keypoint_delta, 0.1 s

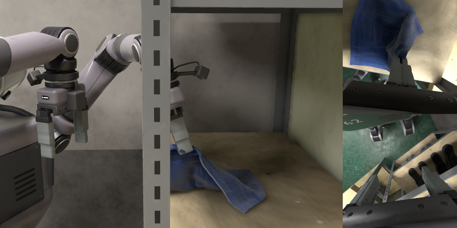R -220 258 771, 0 100 0, 42 0 91, 94. L 27 256 750, 32 94 -10, 15 -16 -98, 4. Camera 1317, 0 24 97, 100 0 0

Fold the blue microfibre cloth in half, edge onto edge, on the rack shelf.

R500500500 L493505554505495487507497478
